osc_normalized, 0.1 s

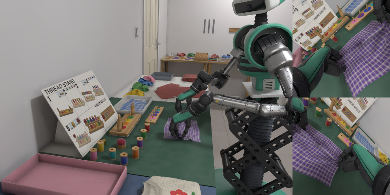R 393 129 46, -1 3 -100, 99 15 -1, 0, tips 16 41 123, 21 56 125, 4 56 125, -12 52 122, -28 54 109. L 390 329 20, 1 -4 -100, -99 15 -1, 15, tips 15 -32 124, 21 -62 126, 4 -63 126, -12 -61 122, -28 -63 109. Base. Camera 331 1307 496, 21 -93 -30, -97 -22 1

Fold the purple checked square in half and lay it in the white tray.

[0.000, 0.000, 0.000, 0.000, 0.000, 0.000, 1.00, 0.000, 0.000, 0.000, 0.000, 0.000, 0.000, 0.000, 0.000, 0.000, 0.000, 0.000, 0.000, 0.000, 0.000, 0.000, 0.000, 0.000, 0.000, 0.000, 0.000, 0.000, 0.72, 0.000, 0.000, 0.000, 0.000, 0.010, -0.003, 0.000, 0.000, 0.000, 0.000, 0.000, 0.000, 0.000, 0.000, 0.000, 0.000, 0.000, 0.000]
